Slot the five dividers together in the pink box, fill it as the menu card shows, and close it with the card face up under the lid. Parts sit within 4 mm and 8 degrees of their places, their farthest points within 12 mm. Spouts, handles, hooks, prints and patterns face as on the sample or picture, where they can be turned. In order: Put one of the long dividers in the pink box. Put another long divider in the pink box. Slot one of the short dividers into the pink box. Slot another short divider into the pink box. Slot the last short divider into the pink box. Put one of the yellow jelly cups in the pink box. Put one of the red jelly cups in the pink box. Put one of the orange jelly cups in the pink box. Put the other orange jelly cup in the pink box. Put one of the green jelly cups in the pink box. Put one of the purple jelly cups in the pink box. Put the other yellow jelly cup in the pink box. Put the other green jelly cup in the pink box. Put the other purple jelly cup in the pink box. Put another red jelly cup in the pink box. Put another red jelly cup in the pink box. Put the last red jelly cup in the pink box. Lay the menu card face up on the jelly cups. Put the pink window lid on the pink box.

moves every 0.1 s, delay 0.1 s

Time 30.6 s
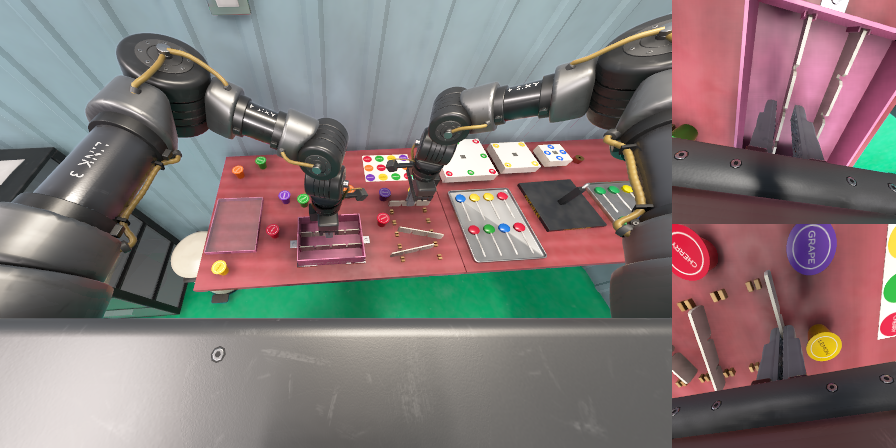C560 R556644349500600500498500600002e599539322 L495644324501600500506500400018e441547329 E500560

R480470490500514500500 L482478493499505498500
R467474483500523500500 L469481488498507496500
R451482476500534500500 L454486482497511494500e442488495
R440489471500542500500 L443490479497513493500
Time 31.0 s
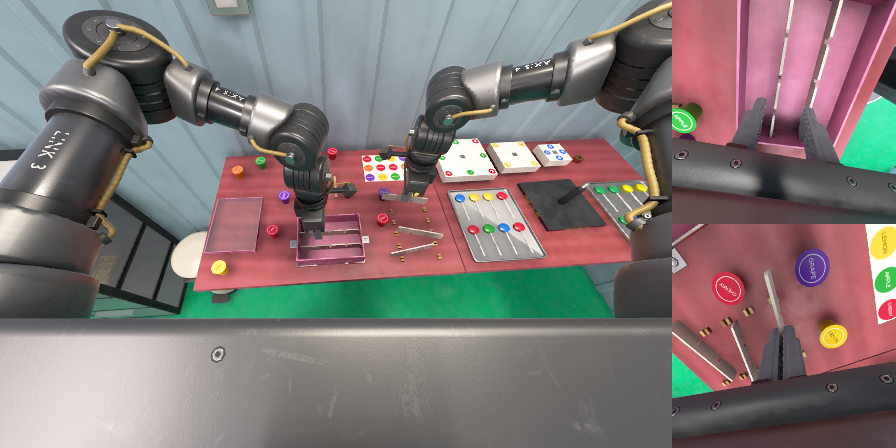C560 R547633344500600500520500598002e596533322 L486636320504600498499498400045e431541329 E500560

R434495467500546500500e451503513 L437494476496515492500
R434498466500548500500 L436497475496515491500
R435501466500548500500 L436498474497515491500
R435504466499548500500 L436500474498515491500
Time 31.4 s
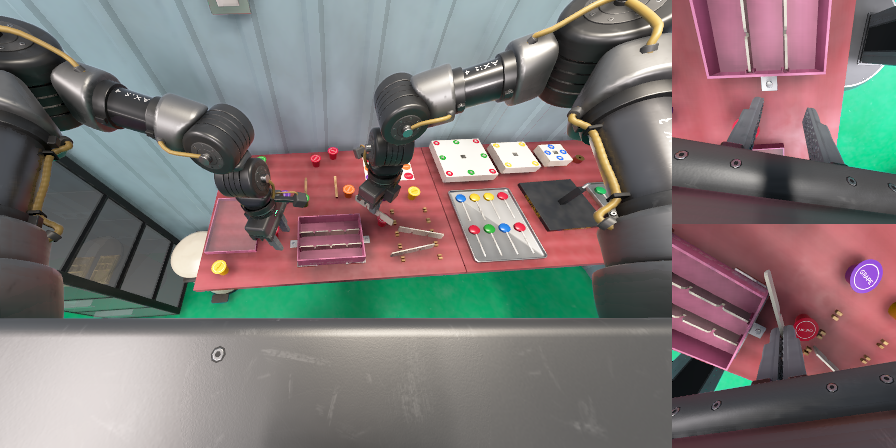C560 R522631332500600501573499568002e579534327 L462633311515599492478495403045e401540323 E500560

R440507469499544500500e441514503 L436503474498516491500e419509446
R447507474500539500500e444504498 L437505475498515491500e425509439
R462506481501528501500e458499496 L442506477499514492500e438508438
R477504488501518501500 L452506480499511493500
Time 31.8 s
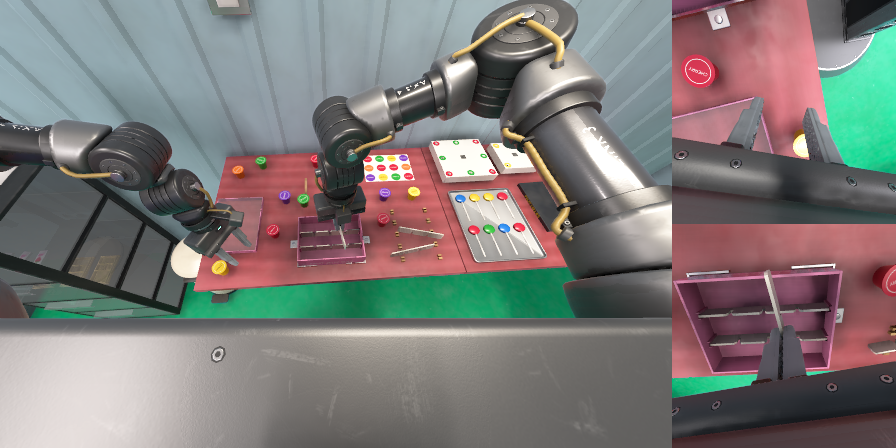C560 R500634320501600500598499518002e556539328 L437635301525596486458497409045e369544303 E500560

R491502494500509501500 L466505486499508495500
R498501498 L480503493500505497500
L491502497500503499500
hold
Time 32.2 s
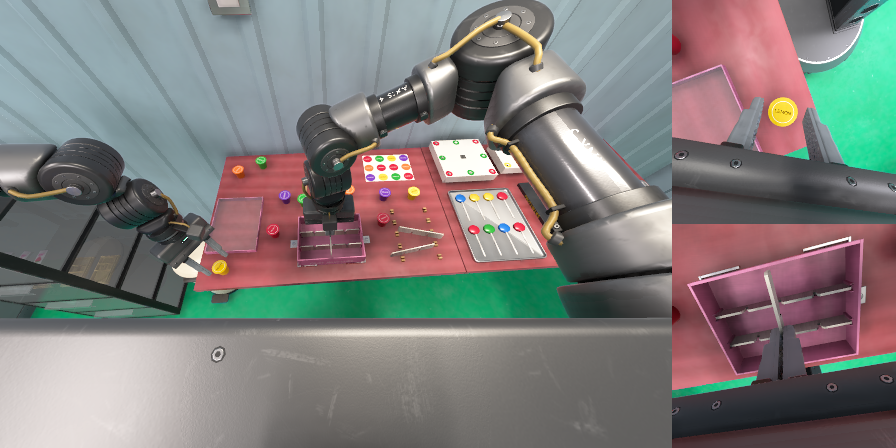C560 R496634318500600500600500507002e550539328 L425637297530594483449501414045e354547285 E500560

hold
L500500500
hold
R501502500
R501506500500501500500
R500512500
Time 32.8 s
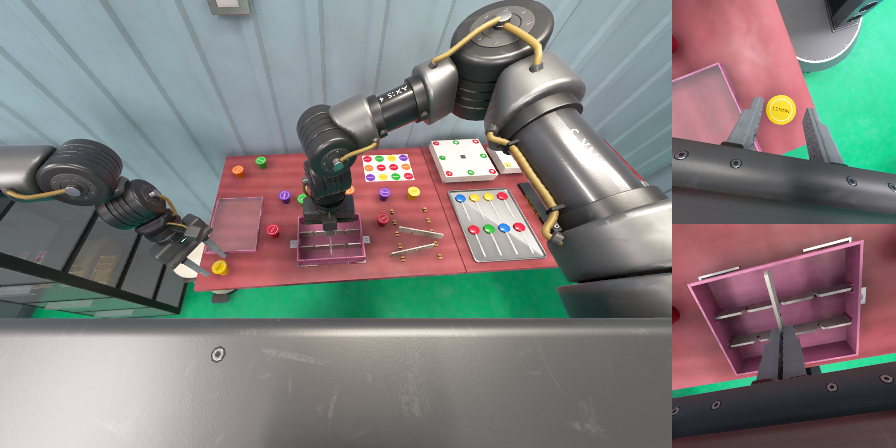C560 R496635318500600500600500507002e550539328 L424637296529594483449500414045e353547284 E500560

R500517500
R500520500
R500517500
R500514500
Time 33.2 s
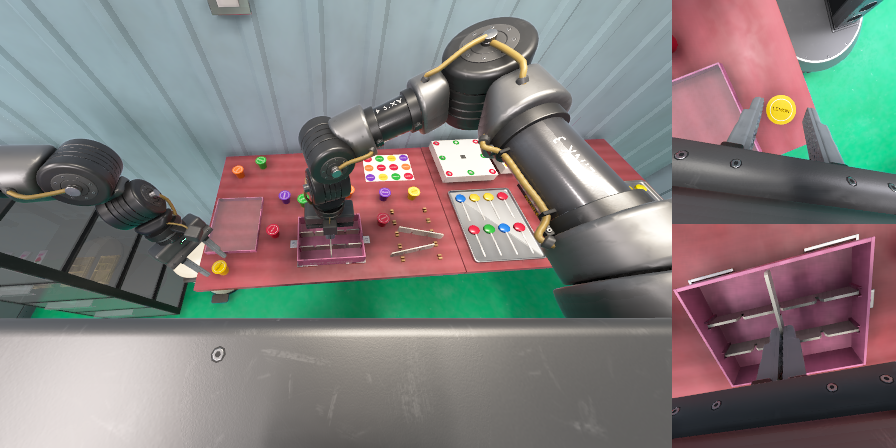C560 R496641318500600500600500506002e549544328 L424637296529594483449500414045e353547284 E500560

R500511500
R500510500
R500508500
R500506500
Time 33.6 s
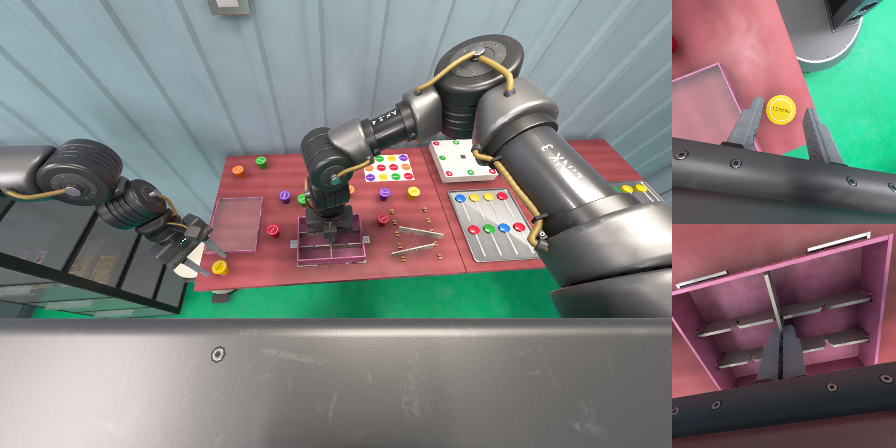C560 R496645318500600500600500506002e548548328 L424637297529594483449500414045e353547284 E500560

hold
R501504500500500500516
hold
hold
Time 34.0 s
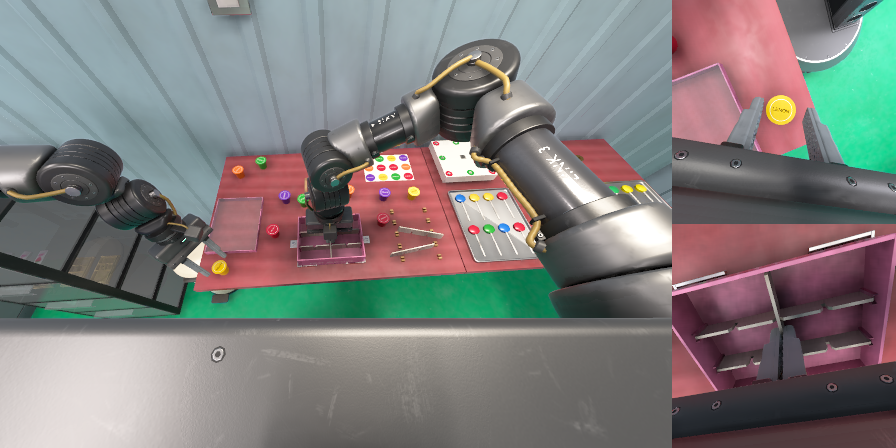C560 R496646318500600500600500506002e548548328 L424637297529594483449500414045e353547285 E500560

R500500500
R500496499
R500491499
R502485500500501500500
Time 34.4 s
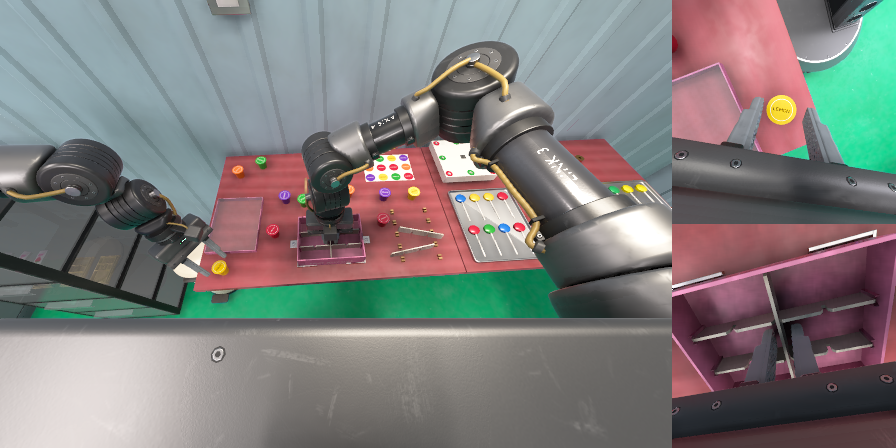C560 R496647318500600500600500506018e548549328 L424637296529594482449500414045e353547284 E500560

R504480500500503500500
R512476499500509500500
R523477497500516500500
R538481495500526500500e536485502
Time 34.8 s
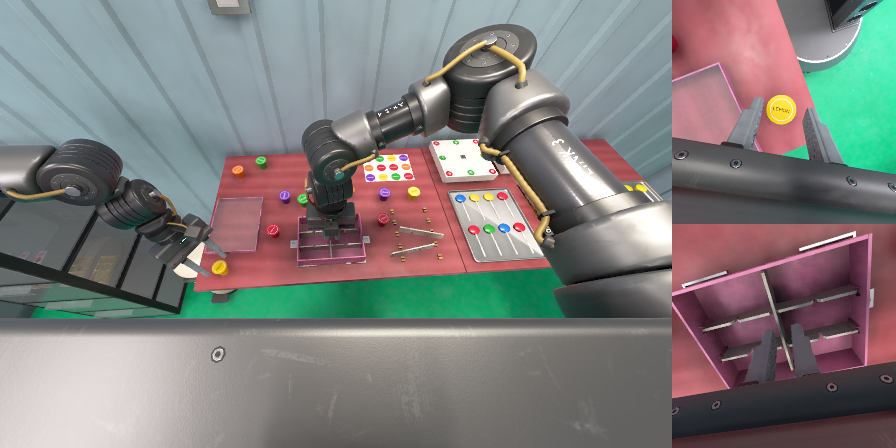C560 R498640318500600500600500501018e551544328 L424637296529594483449500414045e353547284 E500560

R551488493500534500500
R560493493500541499500
R564497492499545499500
R564500491499545500500
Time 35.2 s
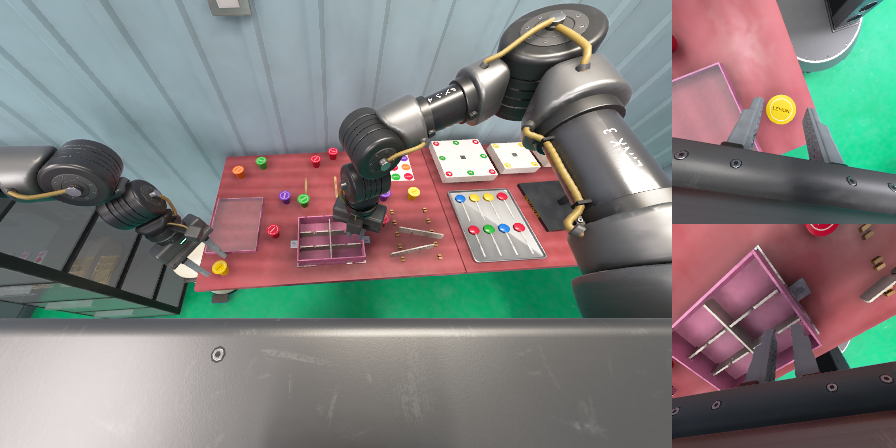C560 R516634316500600500591500459018e569540329 L424637296529594483449500414045e353547284 E500560

R566503491500546500500e566503487
R561506491500543500500e562502484
R554507492500538499500e553503483
R541507494499529499500
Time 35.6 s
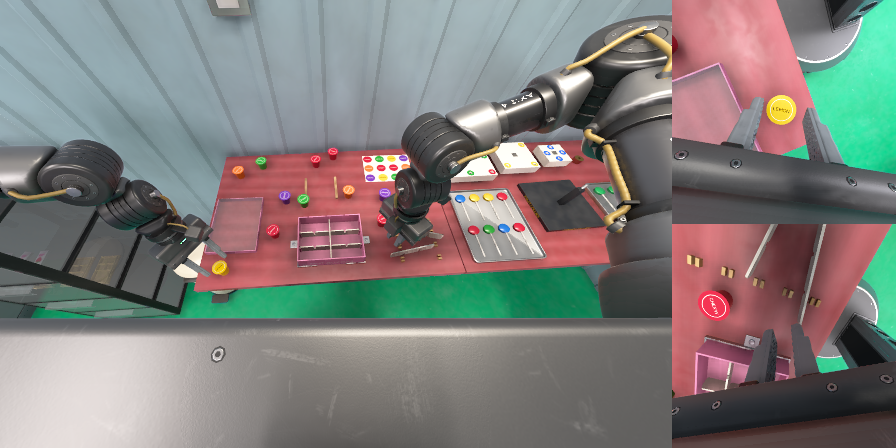C560 R540635312499600500552501414018e594541324 L424637296529594483449500414045e353547284 E500560

R526505497499519499500
R514503498500511500500
R506501499
hold
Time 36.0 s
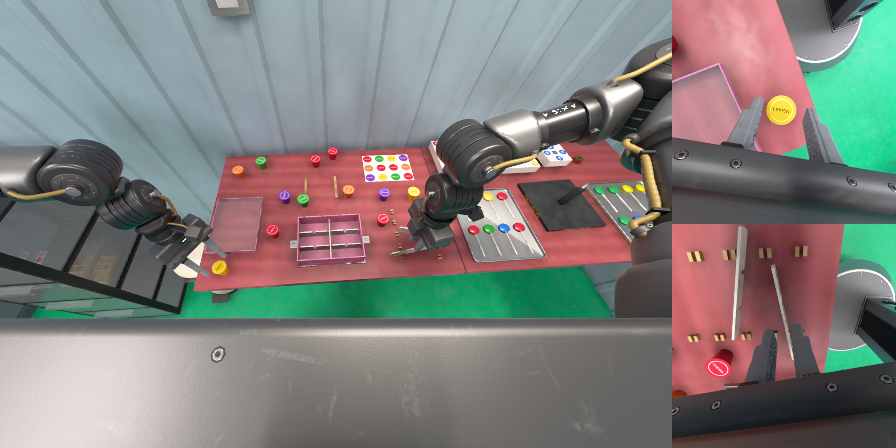C560 R553637310500600500523500403018e607543319 L424637296529594483449500414045e353547284 E500560

hold
hold
hold
R499513500
R499524500
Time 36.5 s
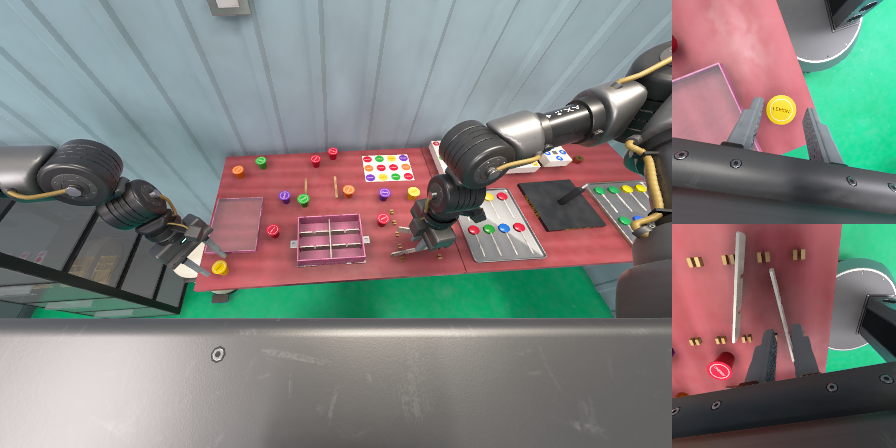C560 R553637310500600500523500403018e607543319 L424637296529594483449500414045e353547284 E500560

R500528499
R500521500500500500482
R500512500
hold
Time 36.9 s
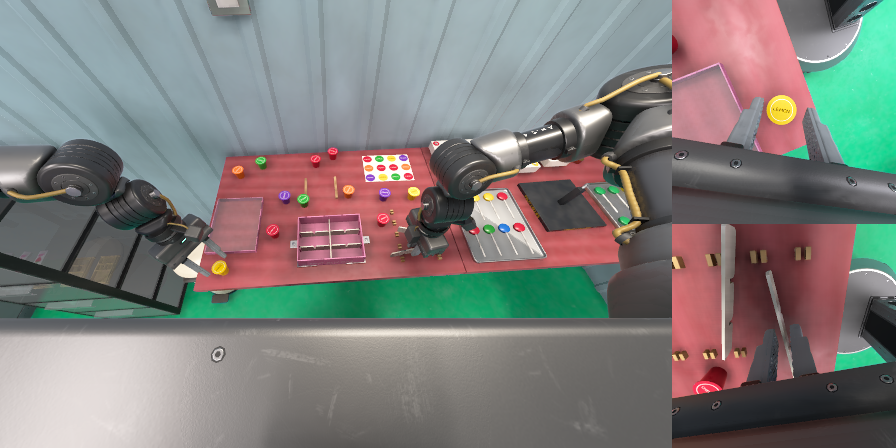C560 R553647310500600500523500403008e607551319 L424637296529594482449500414045e353547284 E500560

hold
R500499499
R500494499
R500486500
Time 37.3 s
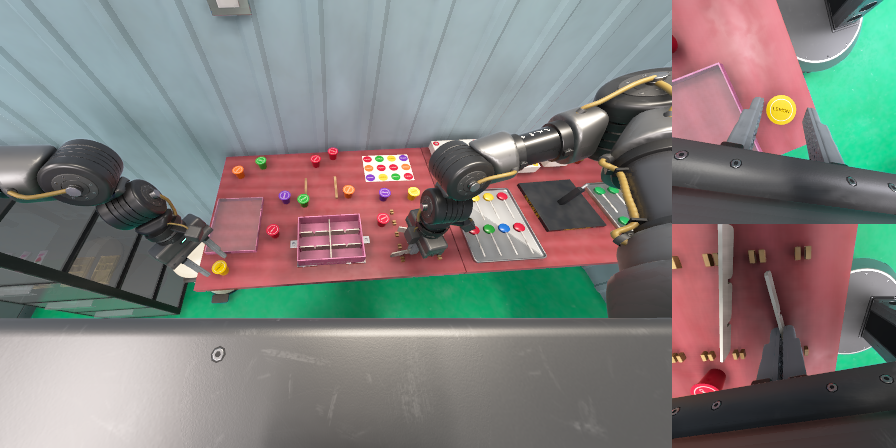C560 R553647310500600500523500403002e607552319 L424637296529594483449500414045e353547284 E500560

R497477501500497500500
R492471501500493500500
R480470503500483500500e480471508
R468473506500473499500
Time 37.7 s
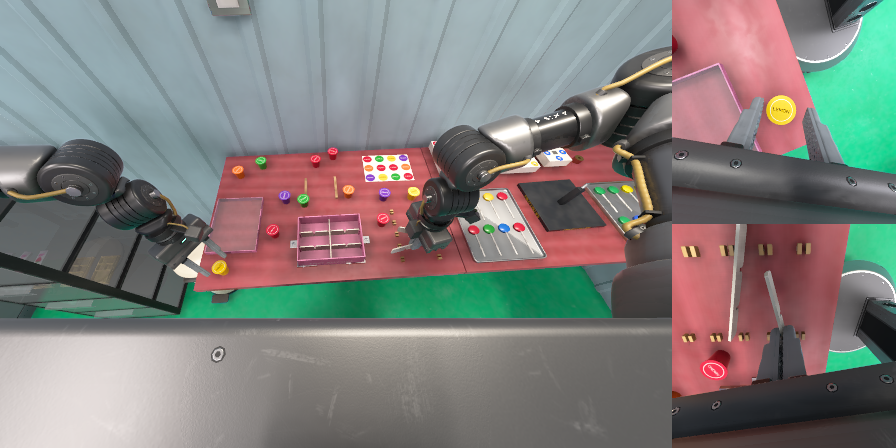C560 R551638311500600500529500404002e606546320 L424637297529594483449500414045e353547284 E500560

R454481509499460499500e449474516
R443490511499451500500e438479515
R438497511500447500500e435487513
R437501511500445501500e437496510
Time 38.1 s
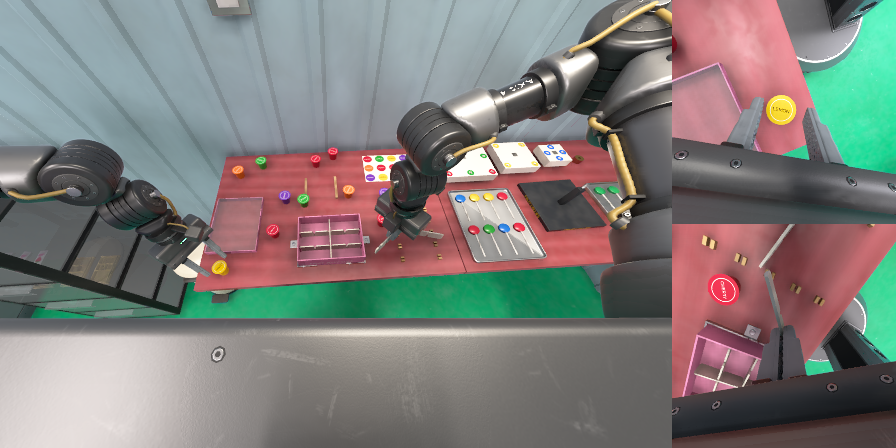C560 R532631314501600499575499434002e588535325 L424637296529594483449500414045e353547284 E500560

R443505510500449501500e444503506
R450507509500456501500e452504503
R465508506501469501500e466505501
R478506504501480501500
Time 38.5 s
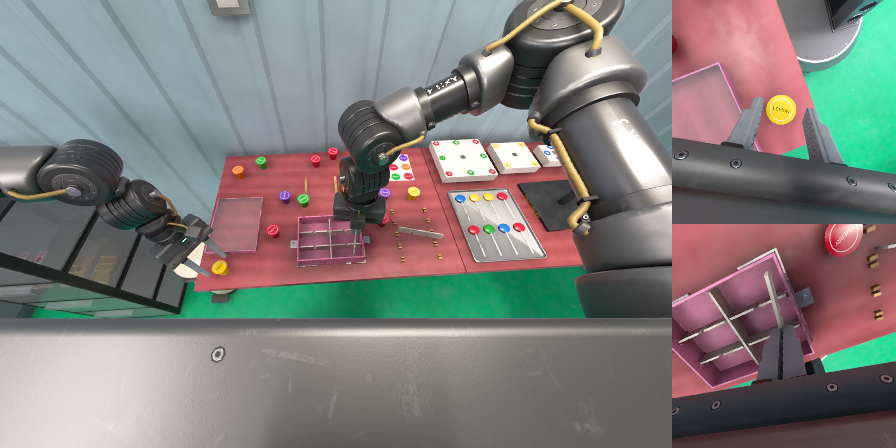C560 R511633318501600499600499494002e565535328 L424637296529594483449500414045e353547284 E500560

R490503502500490501500
R497501501500496500500
hold
hold
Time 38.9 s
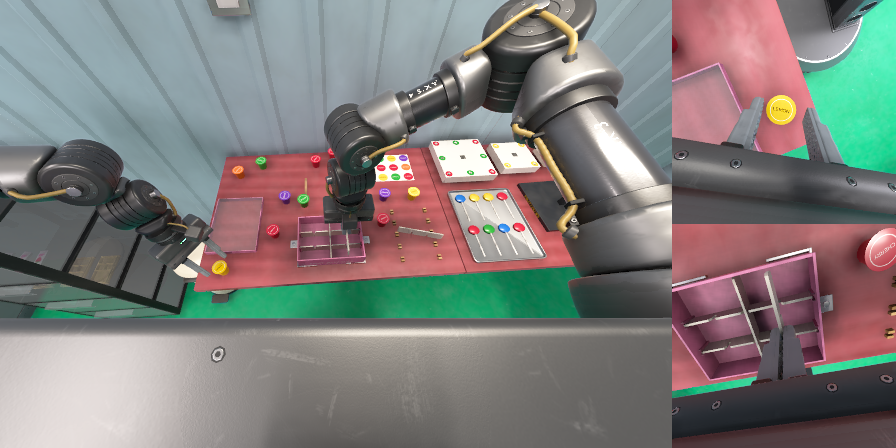C560 R507635319500600500600500507002e559536328 L424637296529594483449500414045e353547284 E500560

R500499500
hold
hold
hold
R500499500
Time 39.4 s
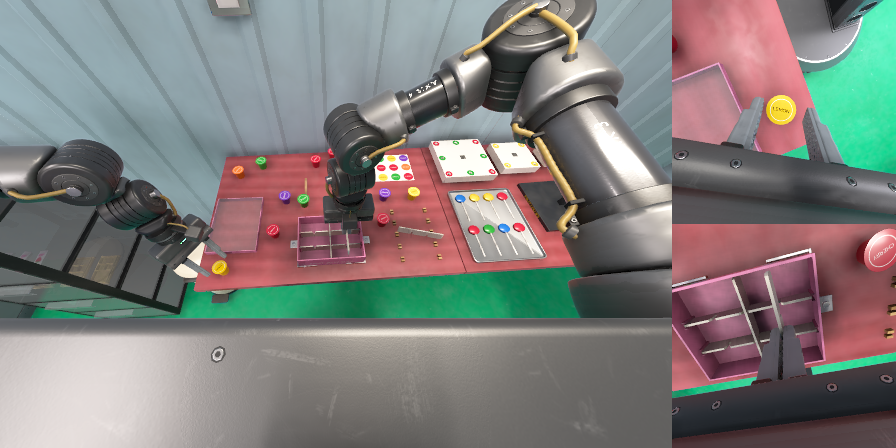C560 R507635319500600500600500507002e559536328 L424637296529594483449500414045e353547284 E500560

hold
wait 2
R501505500
R501510500
R500516500
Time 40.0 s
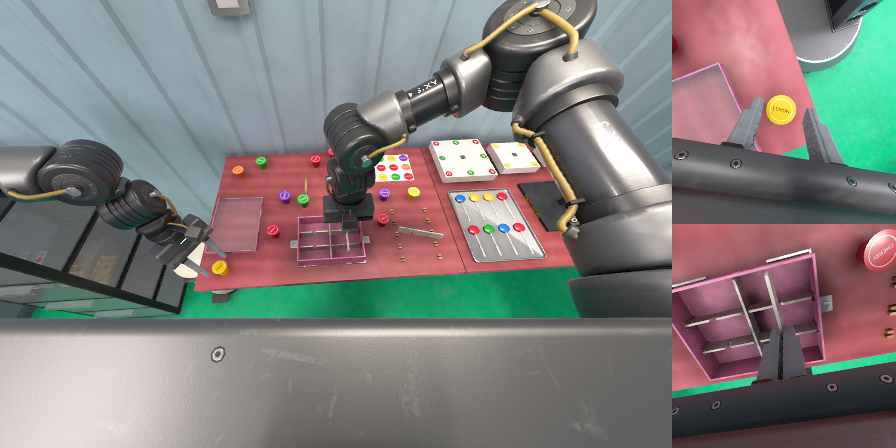C560 R507635319501600500600499507002e559536328 L424637296529594483449500414045e353547284 E500560

R500518500
R500518500
R500516500
R500513499
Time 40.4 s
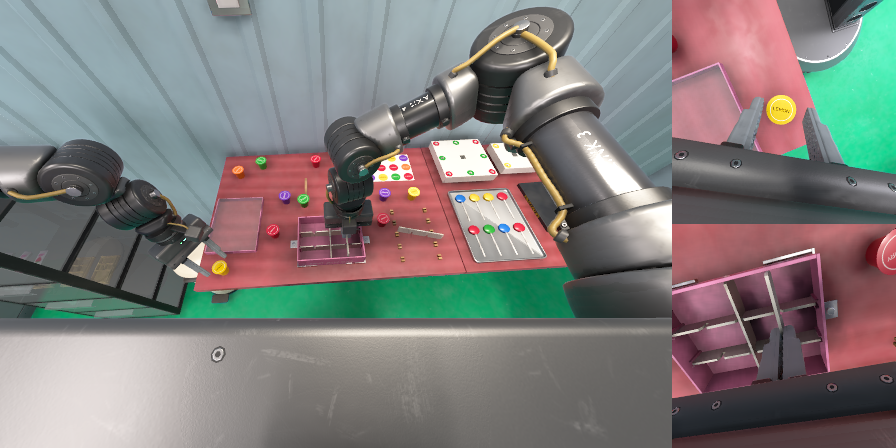C560 R507641319501600500600499507002e558542329 L424637296529594483449500414045e353547284 E500560

R500511499
R500509500
R500508500
hold
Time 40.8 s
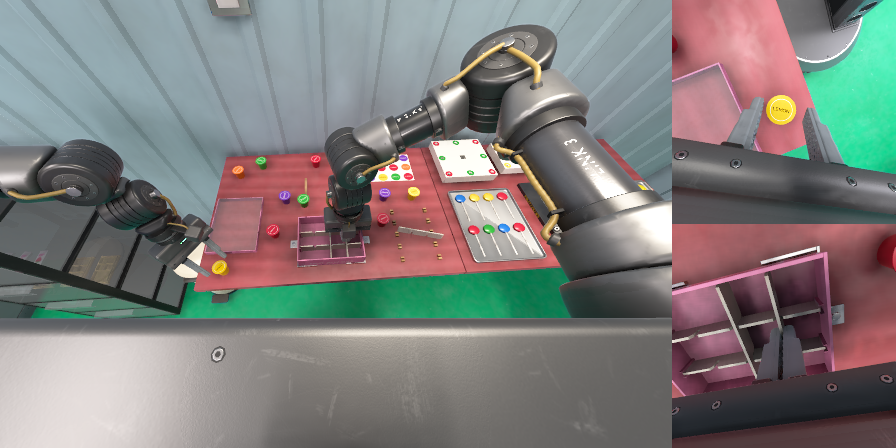C560 R507646319501600500600499507002e558545329 L424637297529594483449500414045e353547284 E500560

R501503500500500501516
hold
hold
hold
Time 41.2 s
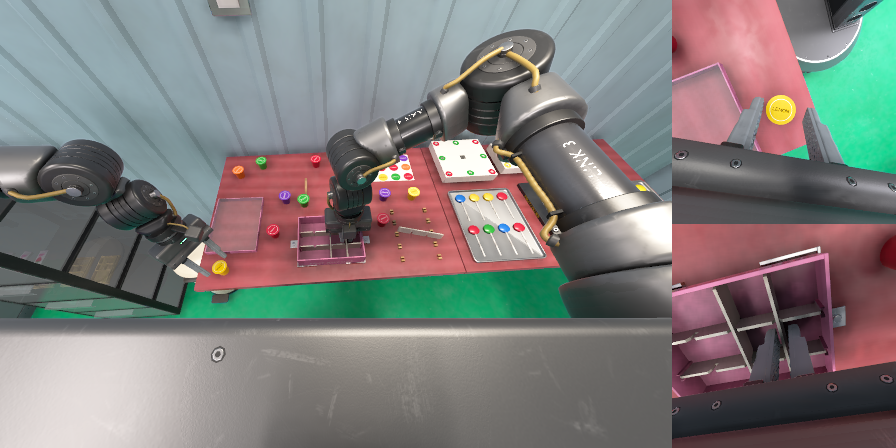C560 R507647319500600500600500507018e558547329 L424637297529594483449500414045e353547284 E500560

hold
R500495499
R500489500
R503481500500498500500
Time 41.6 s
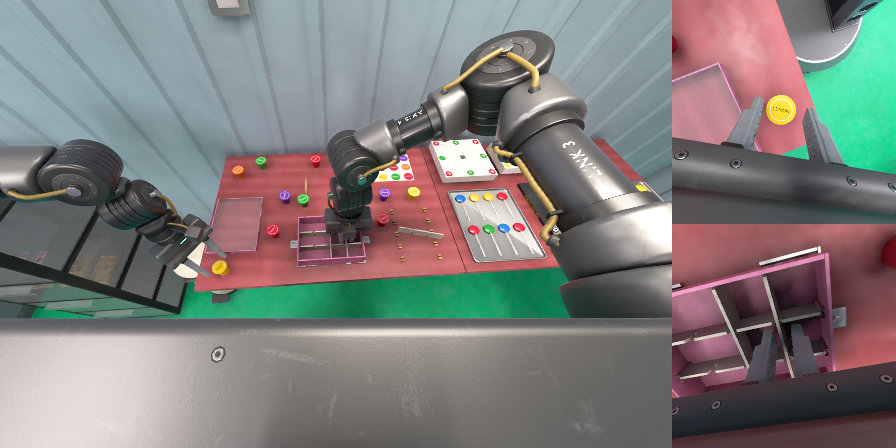C560 R507647319500600500600500507018e558546329 L424637297529594483449500414045e353547284 E500560

R509477501500494499500
R523476502500485499500e523474499
R538477504500474500500e538473497
R555483506500463500500e553475494
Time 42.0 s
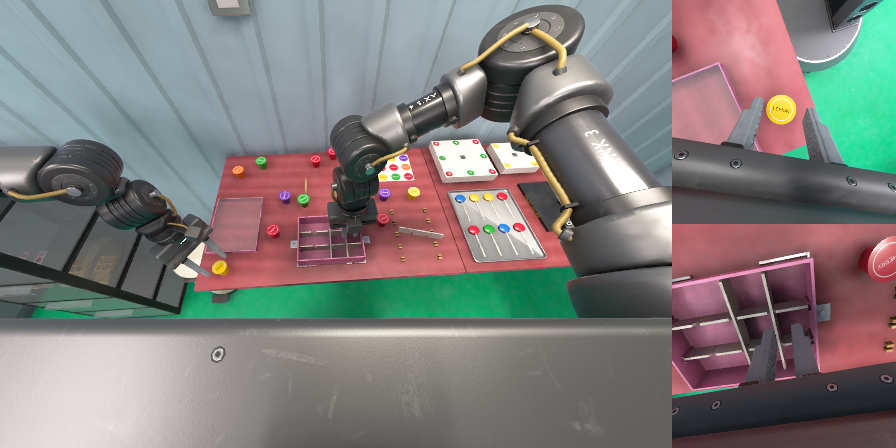C560 R511639319500600500599500515018e562539329 L424637296529594483449500414045e354547284 E500560

R568490507500454500500
R574497507499450500500
R574502507499450500500
R568506507500453500500
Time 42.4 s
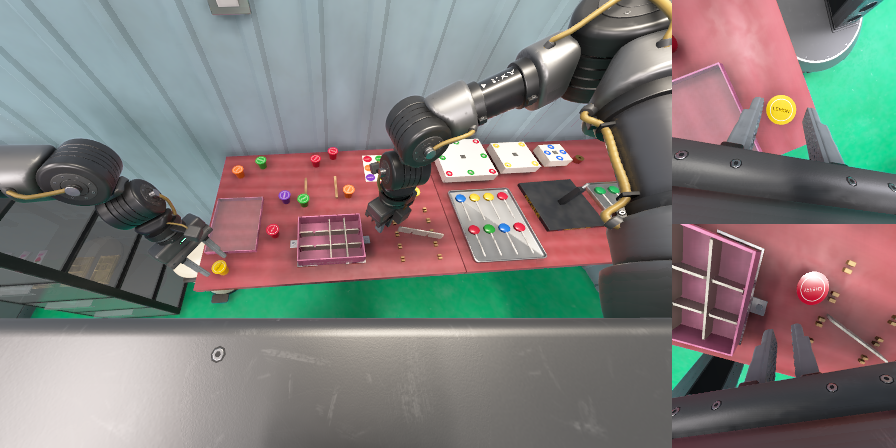C560 R535634322500600500575500566018e586531325 L424637296529594483449500414045e353547284 E500560

R559508506500458500500
R542507504500469499500
R527505503500480499500e525510489
R512503501500490500500
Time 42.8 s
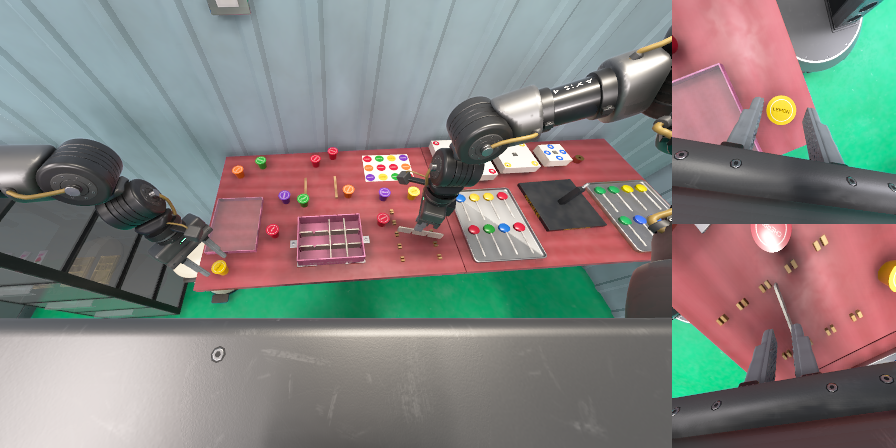C560 R558636324500600500528500596018e608533317 L424637297529594483449500414045e353547284 E500560

hold
hold
hold
hold
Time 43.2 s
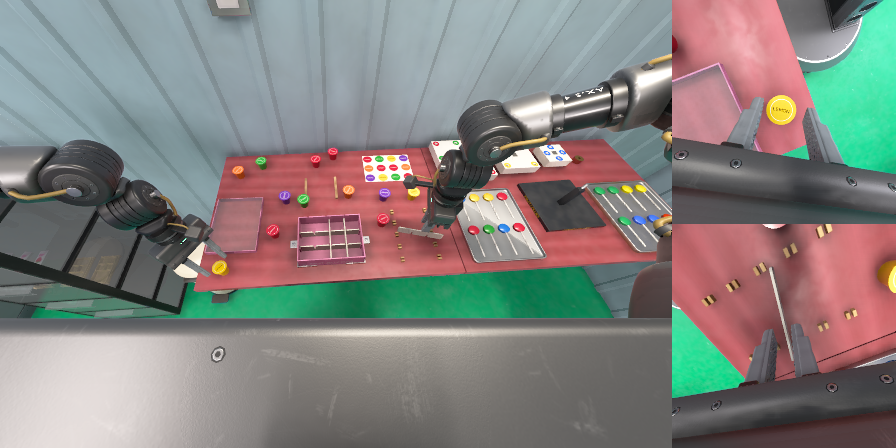C560 R561638324499600500520500598018e612535315 L424637296529594483449500414045e353547284 E500560

hold
hold
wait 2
R499513500
R499525500
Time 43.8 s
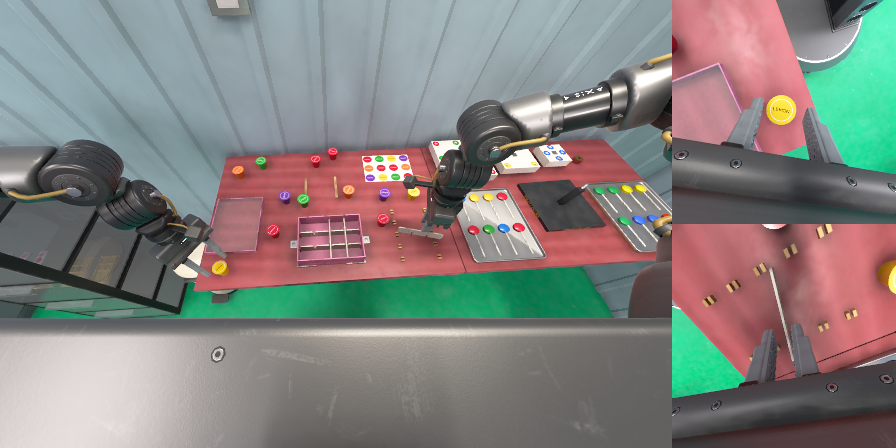C560 R561638324500600500520500598018e612535315 L424637296529594483449500414045e353547284 E500560

R500528500500501499500
R500521501500501500482
R500511500500500500500
hold
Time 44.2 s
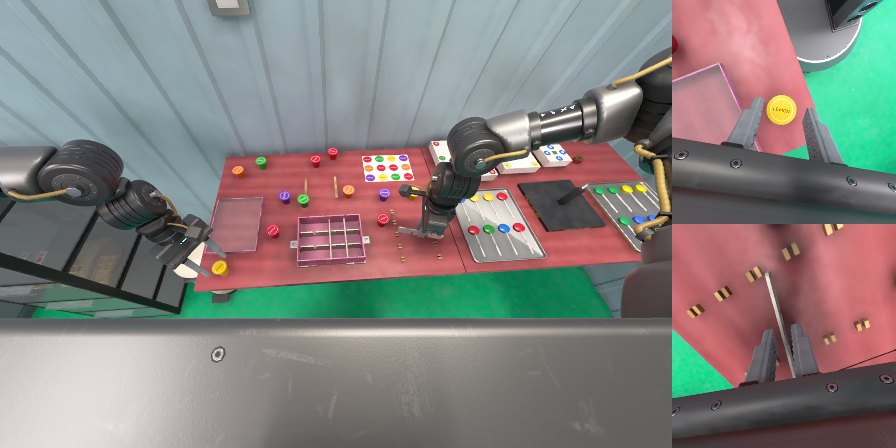C560 R561647324500600500521500598015e610543317 L424637296529594482449500414045e353547284 E500560

hold
hold
R500494500
R500487500
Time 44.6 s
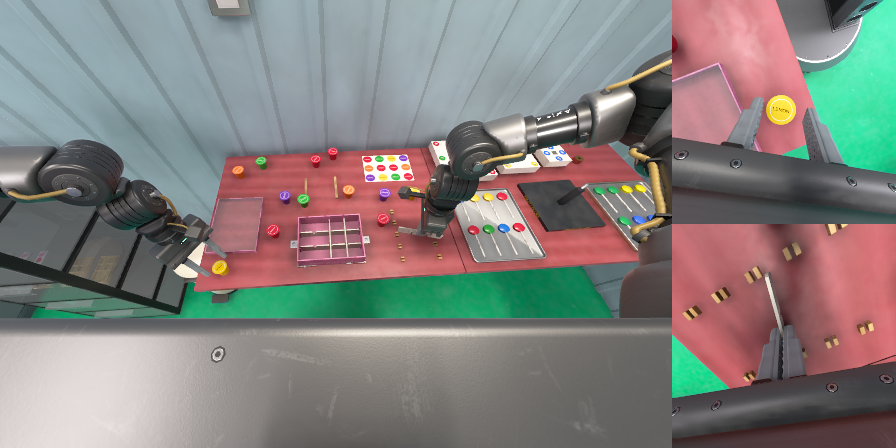C560 R561648324500600500520500598002e611543317 L424637297529594483449500414045e353547284 E500560

R497477499500502500500
R492471499500504500500
R480471498500510500500
R467475497500516499500e469480512
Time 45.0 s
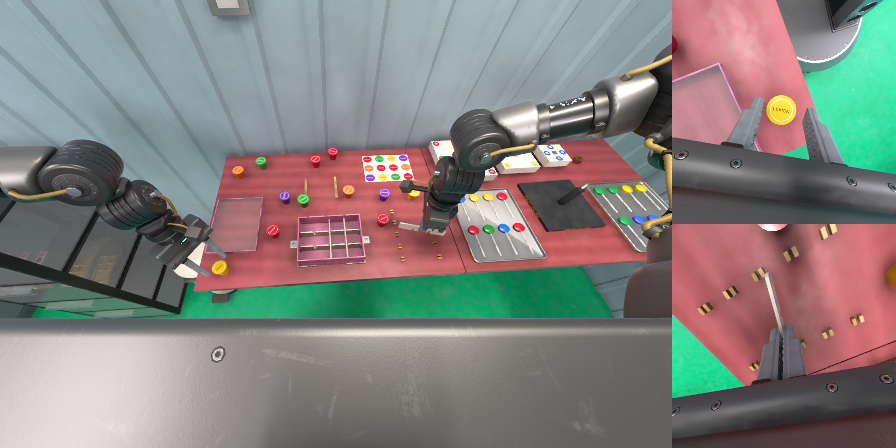C560 R560640324500600500523500597002e611538316 L424637296529594483449500414045e353547284 E500560

R451483496500523500500e453485518
R440489495500529500500
R432494494500533500500
R430496493500534500500
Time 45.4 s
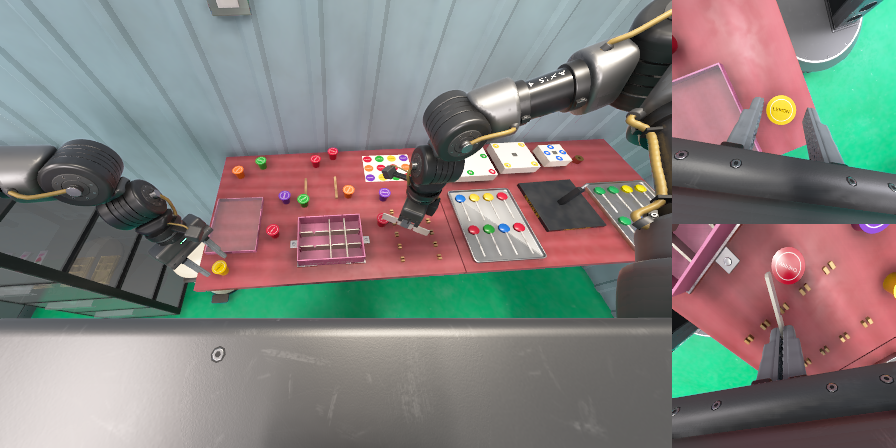C560 R543632323500600500549500587002e595532322 L424637296529594483449500414045e353547284 E500560

R430499493500534500500
R431501493500534501500
R431503493500535501500e432509502
R432505493500534500500
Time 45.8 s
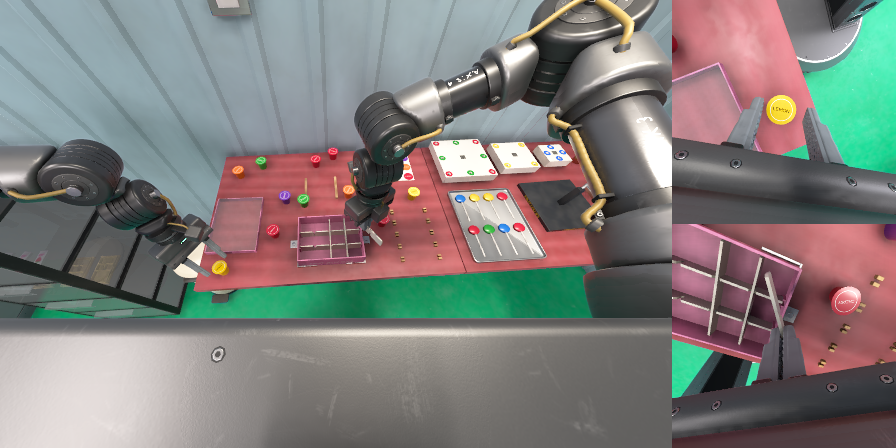C560 R515632320501600500583500556002e568534328 L424637296529594483449500414045e353547284 E500560

R438506494501530500500
R447507495501526500500
R464505497501519501500
R477503498500512501500
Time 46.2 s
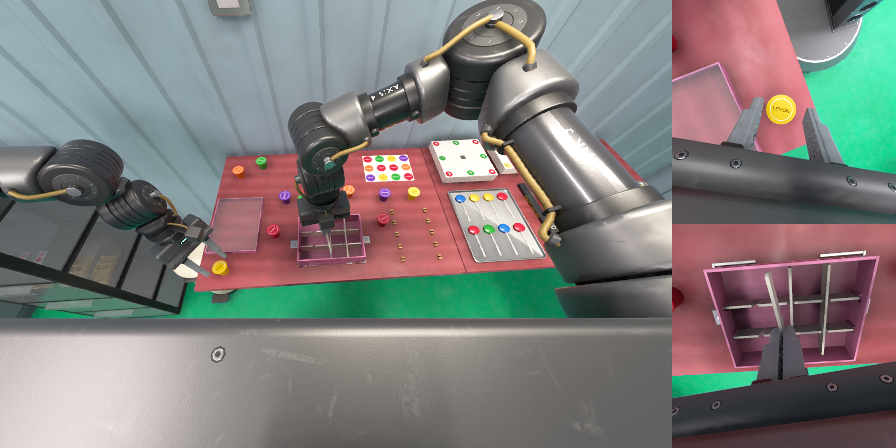C560 R491634318501600500598499518002e545539327 L424637296529594483449500414045e354547284 E500560

R490502499 L501499500
R497501500500502500500
hold
hold
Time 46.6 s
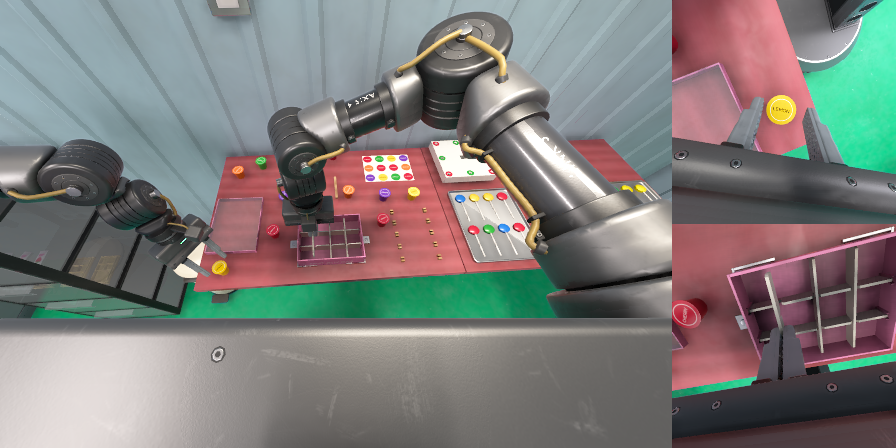C560 R484635318500600500600500507002e539541325 L424637296529594483449500414045e353547284 E500560

hold
hold
hold
R501500500
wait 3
L500506500
L500511500
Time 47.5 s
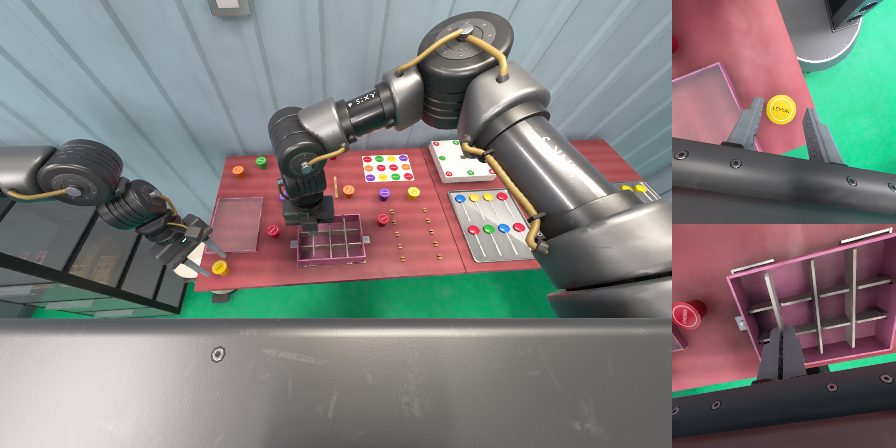C560 R485635318500600500600500506002e539541326 L424637296529594483449500414045e353547284 E500560

L500510500
hold
hold
hold
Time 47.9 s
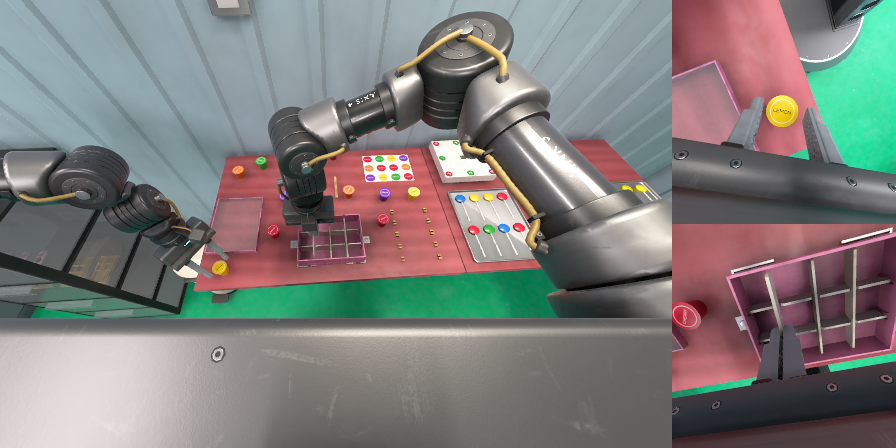C560 R485635318500600500600500506002e539541325 L424640297529594482449500414045e354549285 E500560

hold
R500504500 L500502500
R500509500 L500503500
R501516500 L501504500
R501518501 L501503500
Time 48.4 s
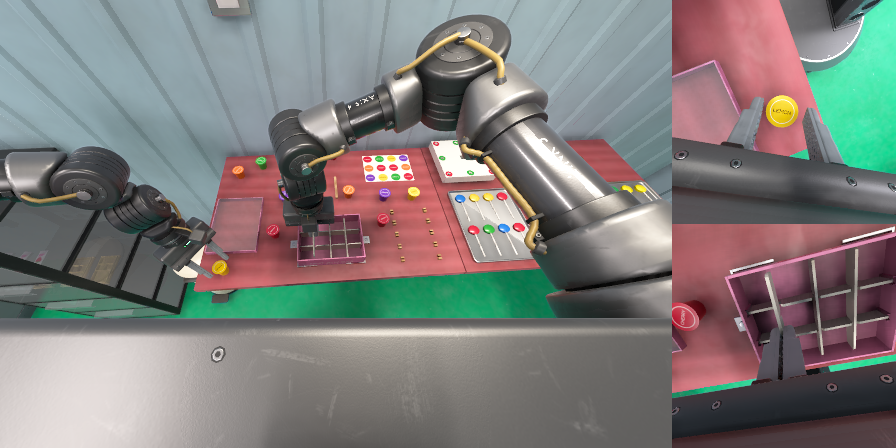C560 R485636318500600500600500506002e539542326 L424641297529594483449500414045e354549285 E500560

R500518500 L501503500
R500515500 L500503500
R500513499 L500503500
R500511500 L500503500
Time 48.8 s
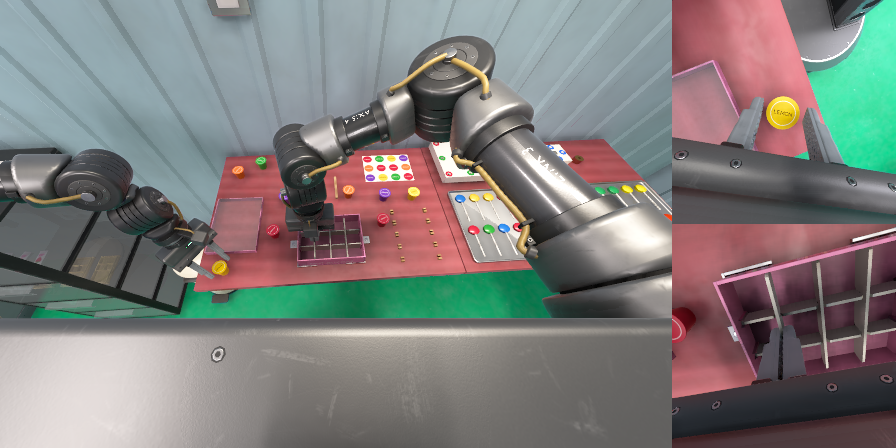C560 R485643318500600500600500507002e538547326 L424642297529594482449500414045e354550286 E500560

R500509500 L500503500
R501507500 L500503500
R501505500
R501504500500500500516 L500501500500500500497
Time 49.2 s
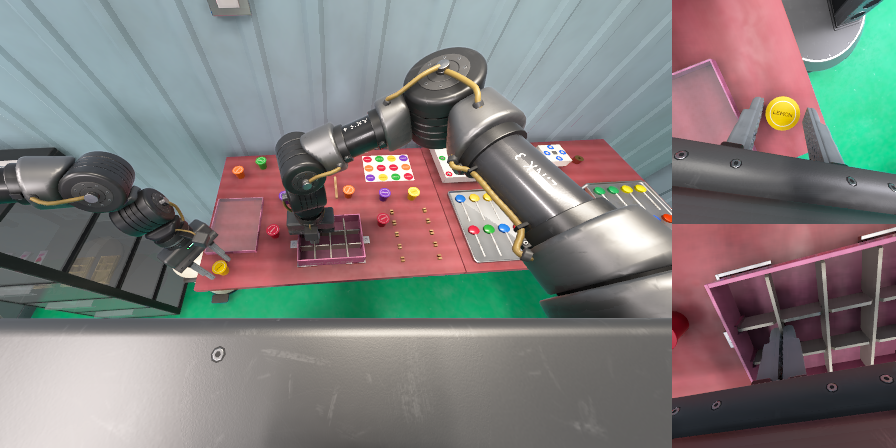C560 R485647318500600500600500507002e538550326 L424643297529594482449500414045e354551286 E500560

L500500501500500500496
hold
L500500501
L500500500500500500497
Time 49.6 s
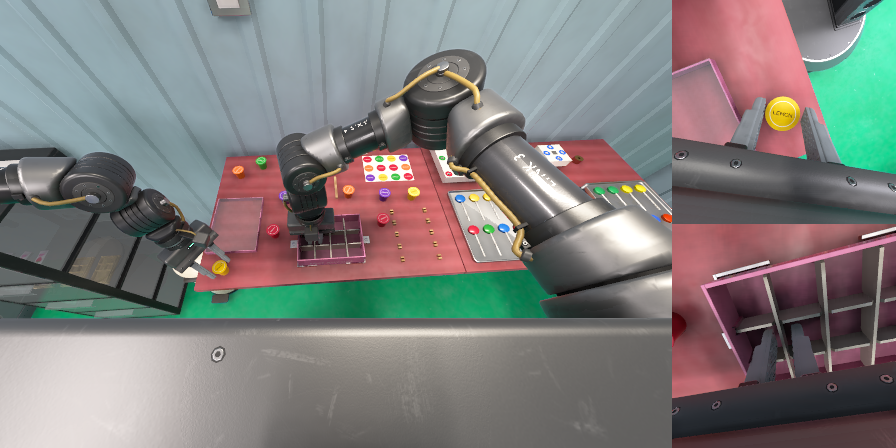C560 R485648318500600500600500507018e538551326 L424644297529594482449500414041e354551286 E500560

hold
L501500499500500500497
R500500500 L501500500
R500499500 L500499500
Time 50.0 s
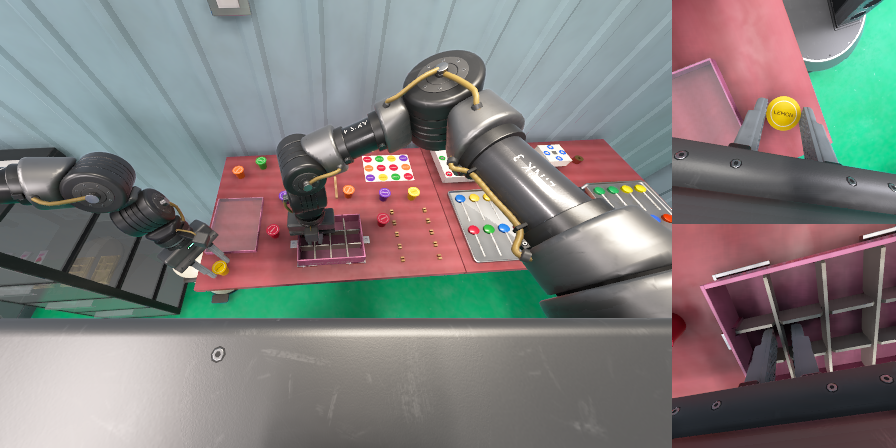C560 R485648318500600500600500507018e538551326 L424644297529594482449500414036e354551286 E500560

R500495500 L500494500
R500489500 L500486500500499500500
R501482503 L503478502500497500500
R502478507501499501527 L508473506500493500500
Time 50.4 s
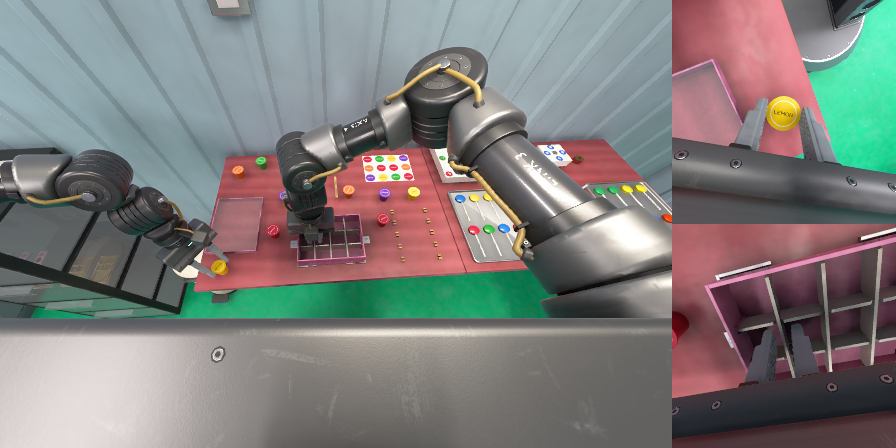C560 R485646318500600500600500506018e538549326 L424641297530594483449500414036e354550285 E500560

R503477519504497503500 L520472516500483500500
R504481531506494504500 L533475525500472500500e512485518
R506486548508491506500e521483503 L547482532500460500500e522489532
R508491559510489506500 L555489534500452500500e536492544
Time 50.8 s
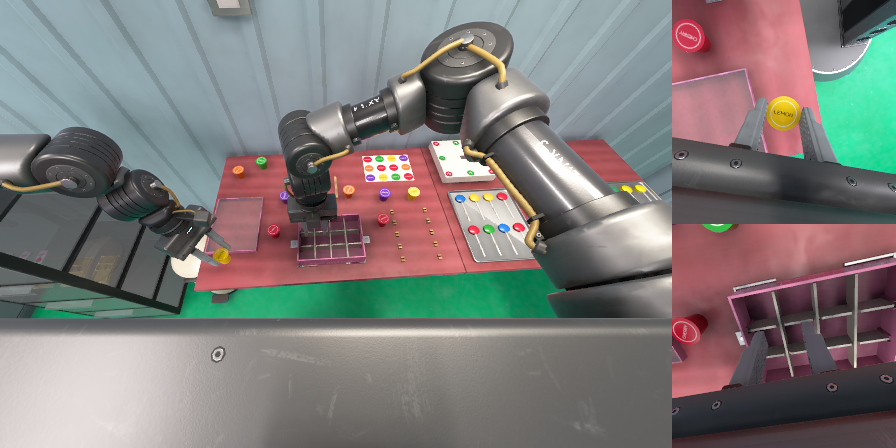C560 R486637325497600504599502510045e543543327 L431631302533594489469500405036e356545288 E500560

R509493563512489507500 L557494529500448500500e547494552
R509495561512489506500 L555496523500449499500e558490555
R508496559512489506500 L551498515500452499500e572486556
R507497555511490505500 L547500509500455500500
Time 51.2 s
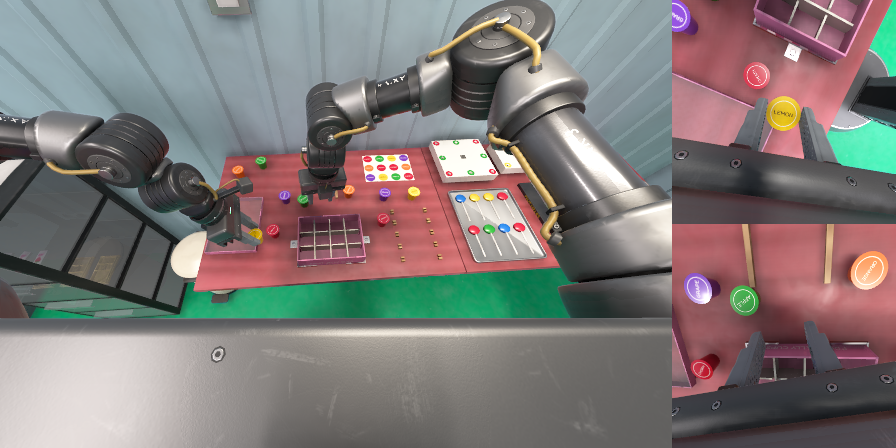C560 R489634347487598517596508526045e552539328 L452628313532594511533500406036e373541306 E500560

R507499551511491505500 L544501504500458500500
R507500549511491504500 L542501499501459500500
R507501547511492504500 L540502495501461500500
R506501548511492504500 L540503491500461500500
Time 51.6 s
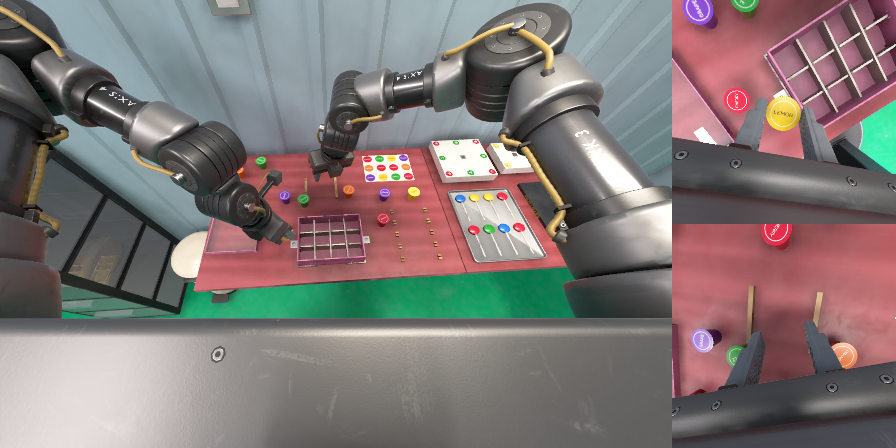C560 R492634368479593529591509539045e558540328 L470628316521594527579500439036e410533325 E500560

R507502555513491504500 L541505486500459500500e619481493
R508503561514490503500 L539506482500460500500e608487482
R508505558514490503500 L531505484501469500500
R506505549512492503500 L520504488500479499500
